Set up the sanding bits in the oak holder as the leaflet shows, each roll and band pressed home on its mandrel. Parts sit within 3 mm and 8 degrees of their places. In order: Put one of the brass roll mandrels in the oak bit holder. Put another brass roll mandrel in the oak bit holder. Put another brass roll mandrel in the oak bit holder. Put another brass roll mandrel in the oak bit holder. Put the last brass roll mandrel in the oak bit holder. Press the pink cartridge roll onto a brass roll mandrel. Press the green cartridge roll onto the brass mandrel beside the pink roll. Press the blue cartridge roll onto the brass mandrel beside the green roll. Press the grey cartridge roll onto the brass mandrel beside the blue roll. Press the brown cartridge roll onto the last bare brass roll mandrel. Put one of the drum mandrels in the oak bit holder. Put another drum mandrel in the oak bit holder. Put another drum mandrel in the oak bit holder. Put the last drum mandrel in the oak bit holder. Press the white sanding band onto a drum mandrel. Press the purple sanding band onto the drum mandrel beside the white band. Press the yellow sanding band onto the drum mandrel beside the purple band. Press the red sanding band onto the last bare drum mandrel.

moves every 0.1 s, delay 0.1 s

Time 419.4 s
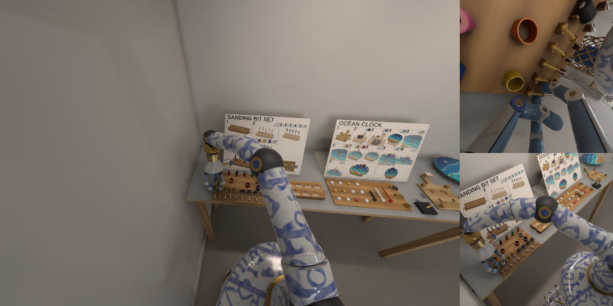C546 R487664349508586449487451414023t500529602i514507647m488507647e530583321

Ri496498500m504498500
Ri496498500m504498500
Ri496498500m504497499
R501500500t500499499i496498500m505497499
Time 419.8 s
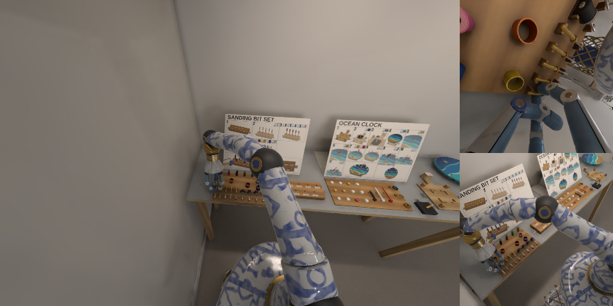C546 R487664349508586449487451414018t500529602i510505647m491505648e530583321

Ri495499499
Ri494499498m507497497
Rt500500498i492498497m508497496
Ri491498496m509498496
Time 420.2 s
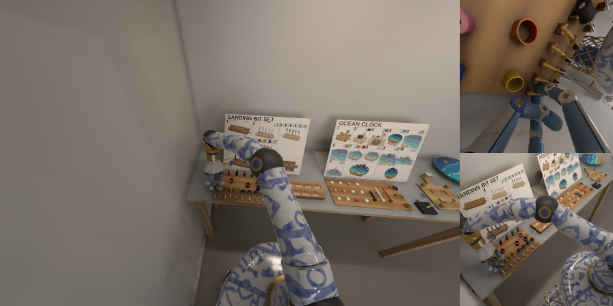C546 R487664349508586449487451414016t500528601i509505648m491504648e530583321

Rm509499496
R500499500
R500496500
R500493500
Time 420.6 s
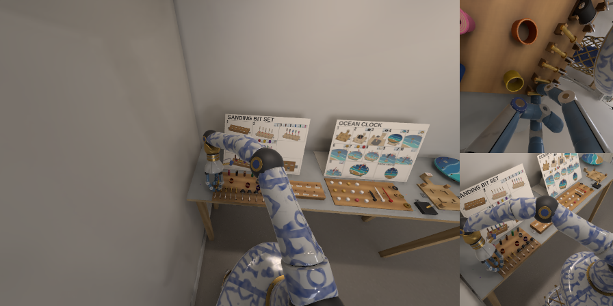C546 R487664349508586449486451414015t500528600i508504648m491504648e530583321

R500494500
hold
hold
hold
R500495500
